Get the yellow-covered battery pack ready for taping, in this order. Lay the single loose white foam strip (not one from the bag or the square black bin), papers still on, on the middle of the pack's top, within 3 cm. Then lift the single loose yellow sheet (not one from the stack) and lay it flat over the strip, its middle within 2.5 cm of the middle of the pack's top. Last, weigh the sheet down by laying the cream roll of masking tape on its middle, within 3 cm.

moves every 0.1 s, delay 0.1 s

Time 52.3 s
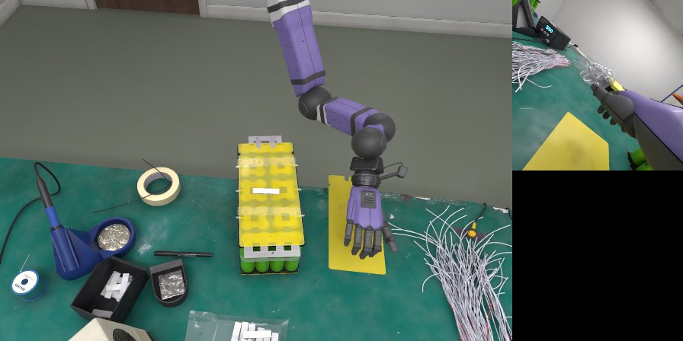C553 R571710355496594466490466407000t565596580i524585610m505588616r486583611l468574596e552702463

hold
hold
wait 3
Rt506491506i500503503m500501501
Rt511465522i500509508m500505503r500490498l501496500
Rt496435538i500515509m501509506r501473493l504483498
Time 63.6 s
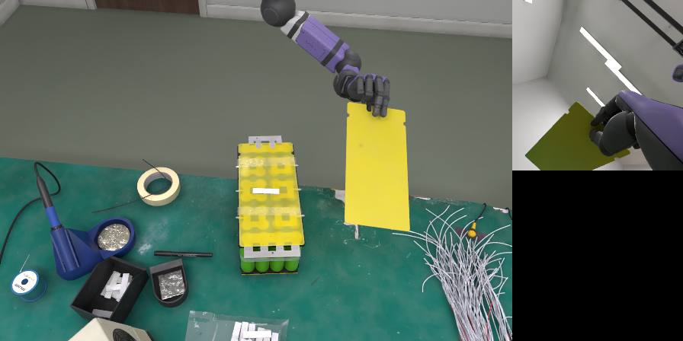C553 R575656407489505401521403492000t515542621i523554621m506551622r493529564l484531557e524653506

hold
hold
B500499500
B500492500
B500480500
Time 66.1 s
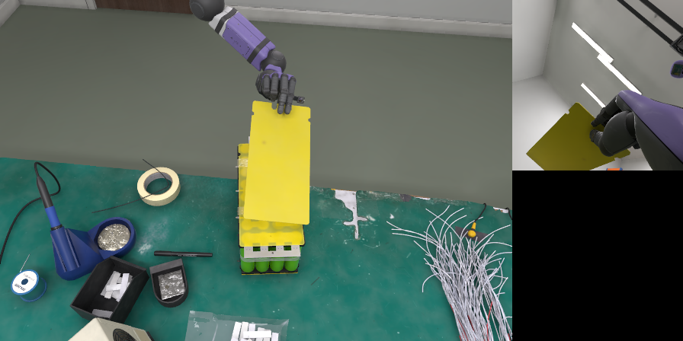C553 R522659410493503400520402495000t514542621i522553621m506551622r493529564l484531557e473653512

R480516487497494497500
R485512490498495498500
R490508494499497499500
R495504499499499499500
R498501500
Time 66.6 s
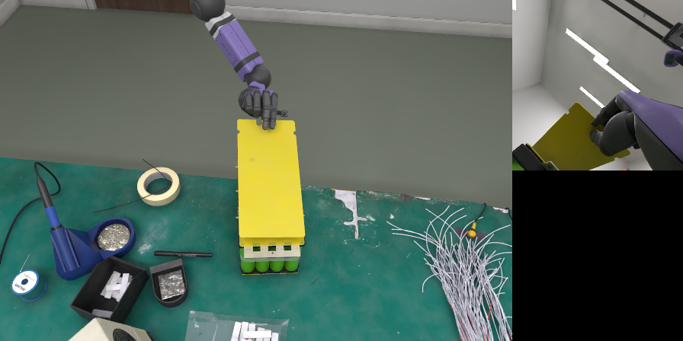C553 R514666405501500400517401500000t514542621i522553621m506551622r493529564l484531557e474653512

Rt502534479i498485493m498477484
hold
R500500499
R501502498501500500500i496488495
R501505497502500500500i496490496m498477483
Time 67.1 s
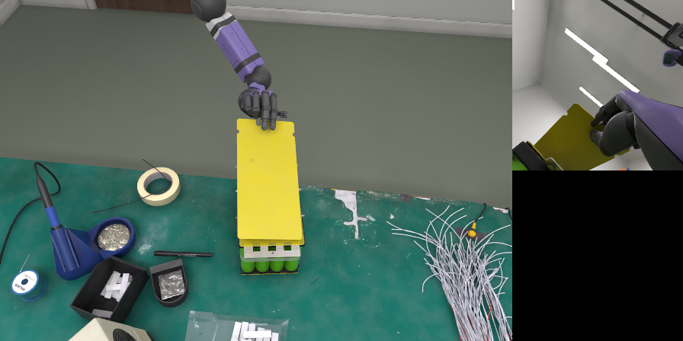C553 R514666405501500400516401501000t514542621i525552620m506551623r493529564l484531557e475653511

R501506498503500500500
R501506497503501500500i497485494
hold
R500501499
Rt503534479i496490496
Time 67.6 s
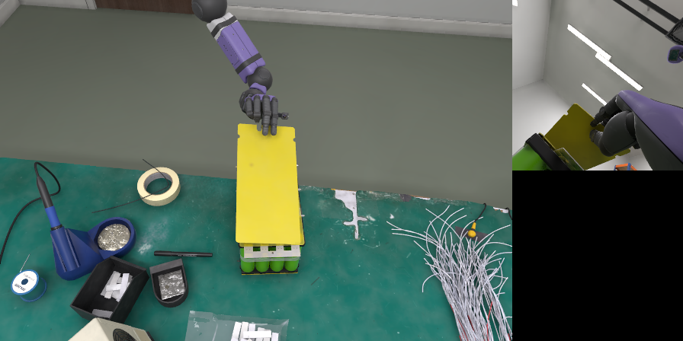C553 R515669404500504400516401496000t514542621i526552620m506551622r493529564l484531557e475653511

Ri496492497
R500500500501500500500t501527485i497494498m499482488
R500500500505500499500t500509496i499497499m500493497r500500499l500500501
R500500500509500499500t500499500i501500500m500501500r500500499l500500499
R500501500512501499500t500498500i501501500m500502500r499500500l501500500
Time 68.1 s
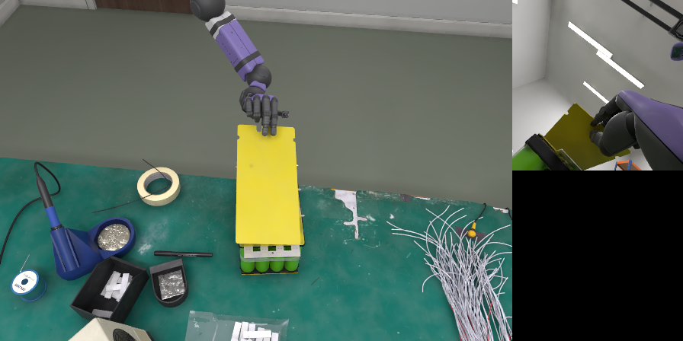C553 R514669404500509400515402491000t514541621i525553621m506552623r493529564l483531557e474653512

R501501499514501498500t499497500i500502501m500504500r499500500l501500500
R501500498516501498500t499497500i500503501m500505500r500500501l500500501
R500500498517501498500t500489500i500514502m500512500r500501505l499500502
R500501498516501498500t501478500i500517502m500519501r500501506l499500509
R501501498516501498500t502473498i499520501m500520500l500499509
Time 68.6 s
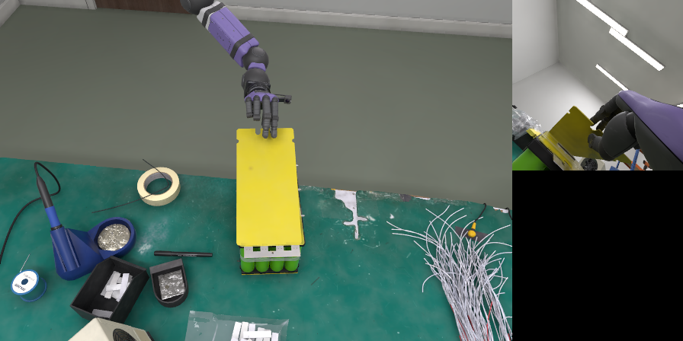C553 R514670403499535406511407465015t514531622i526562623m506561623r492529567l483531557e466652520

R500501497516501498500t501477498i498512500r499502508l500501509
R500501497516501498500t501485497r499501507l500501506
R499501497516501498500t501494498m500502500r499501504l500502504
R500501496516501498500t500499499r500500502
R499502496516501498500t500504500l500501502
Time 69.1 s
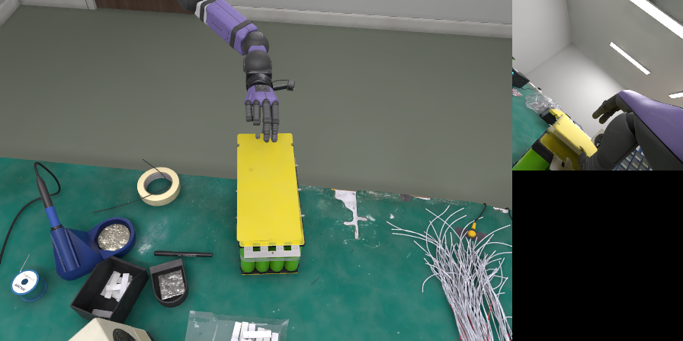C553 R514672402500561420507421440059t516504619i524578623m506578623r491531577l482532568e463651522

R499502494516501498500l500501502
R499504494517501498500t499505500
R499505493516501499500
R500504494514501499500t499503500l500500501
R499503496511501499500t499502500
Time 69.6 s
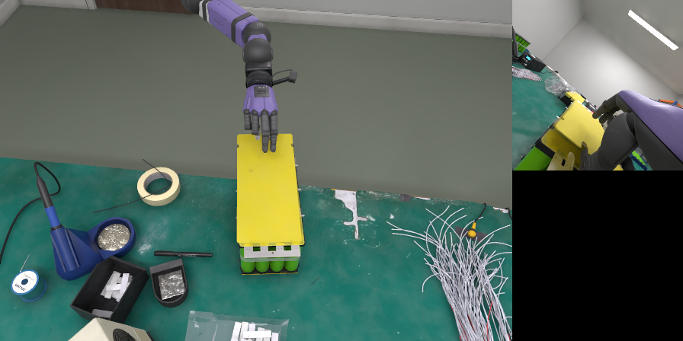C553 R514675400501581441504441419054t515509619i524578623m506578623r492531578l482532570e467652520

R499502500507500499500
R499501505
R500501512
R500499516
R500492516
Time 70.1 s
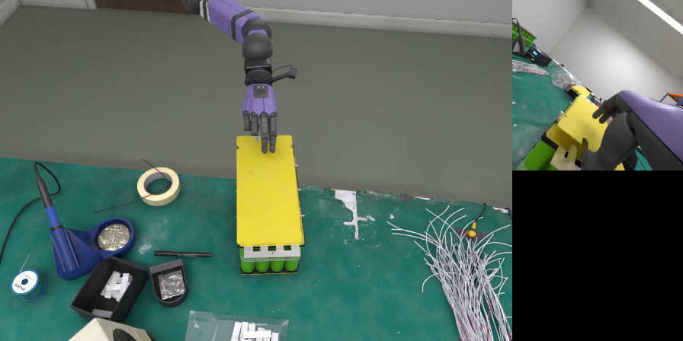C553 R514676403502585448503448415053t515510619i524578623m506578623r492531578l482532570e467652520

R499486513
R500482508t500503502
R500483505t500506502
R501486502t500506502
R500492501500501500500
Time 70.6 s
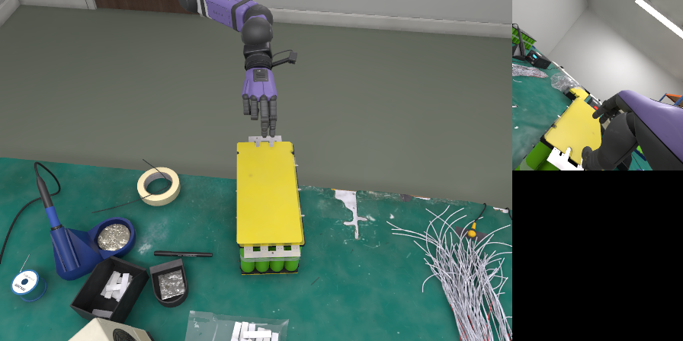C553 R514669408502585448503448415049t515514621i524578623m506578623r492531578l482532570e464652521

R500496500
hold
hold
hold
Rt501487500i497512499m498516500r500496501l502496500
Rt502484502i497518498m498518501
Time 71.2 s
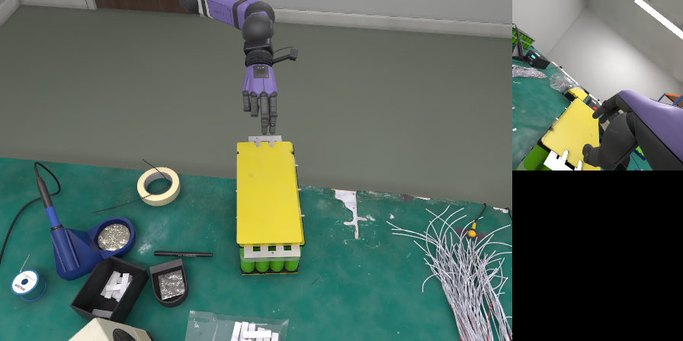C553 R514667408502585448502448415047t515516622i524578623m506579623r492531578l482532570e465652520

Rt503484501i498518498m498518500r500496501
Rt504484499i500516496m499518498r500498503l501499503
Rt502486497i501513496m500518496
Rt501486496i501511496m500516496
Rt499487496i500510496m500511498
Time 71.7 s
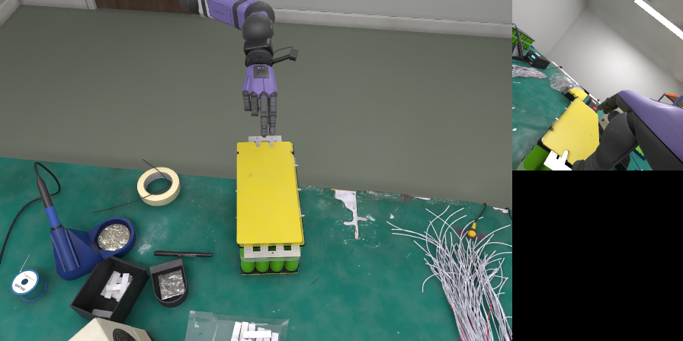C553 R514667408502585448502448415093t519491621i522604619m504609621r492526583l483528573e465652520

Ri500510495m500507499r500500499
Ri500509495m500505499
Rm500503499
hold
hold
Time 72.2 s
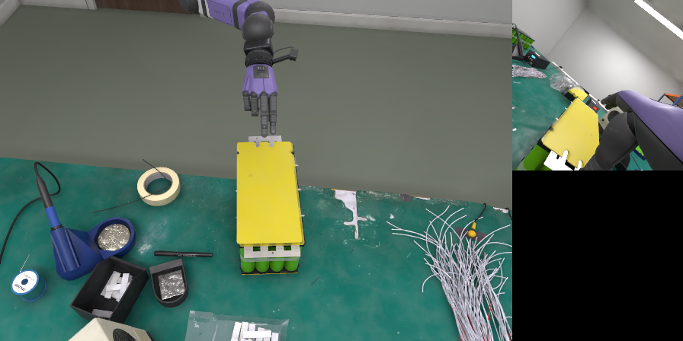C553 R514667408502585448502448415093t518480618i523617613m504620619r492527583l483528573e465652520

R493502499501500500500
R485506498503500500500
R472512496506501500500
R462517495509501500500
R454520493511501500500
R451521493511502500500
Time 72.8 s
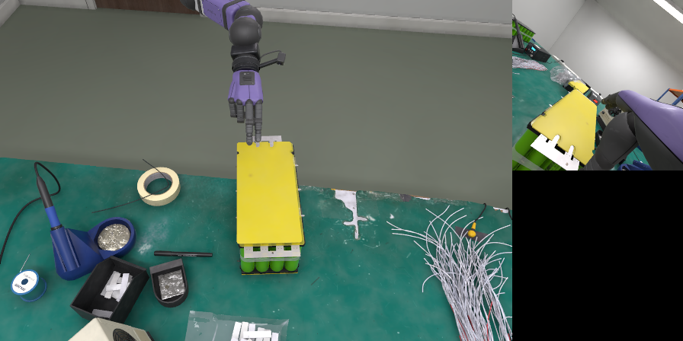C553 R504672407501589455502455411093t518480618i523617612m504620619r492527583l483528573e465651525

R450522493511502499500
R450522494511502499500
R449522493512501499500
R449521492511501500500
R448521492511502500500
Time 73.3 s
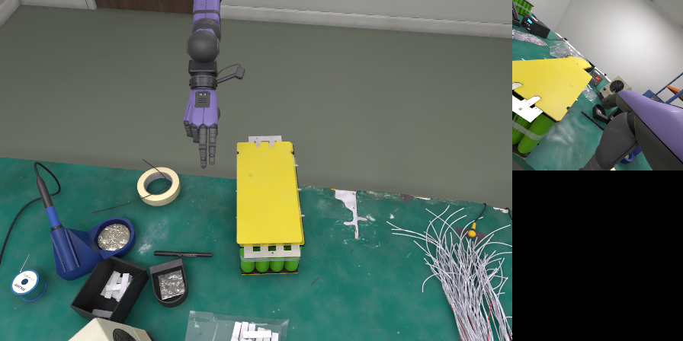C553 R478683404501596474499474404093t518480618i523617612m504620619r492527583l483528573e474652526

R450522493511502500500
R450522493511501500500
R452524493511501500500
R460530495510501500500
R472534496507501500500
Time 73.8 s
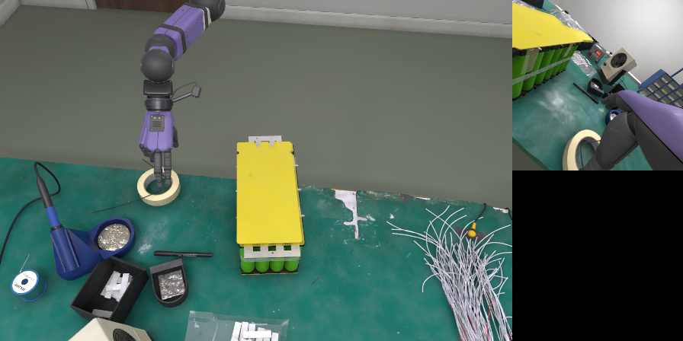C553 R452695401500600493496493400093t518480618i523617612m504620619r492527583l483528573e473653509

R485529498
R494520499
R499511500
hold
hold
